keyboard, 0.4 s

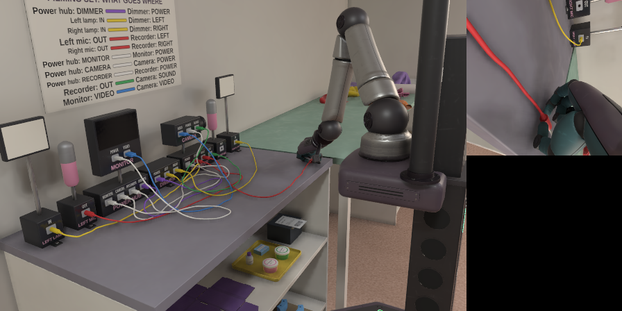R 283 519 1519, 34 78 53, -84 0 54, 2, tips 18 33 105, 18 58 107, 6 43 72, -10 40 65, -21 39 58. Base. Camera 519, -1 30 95, 100 5 0

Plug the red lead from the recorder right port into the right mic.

> r16 x2 thumb 0 5 -2 index 1 -5 -2 middle 0 0 -3 ring 0 0 -3 little 1 0 -3
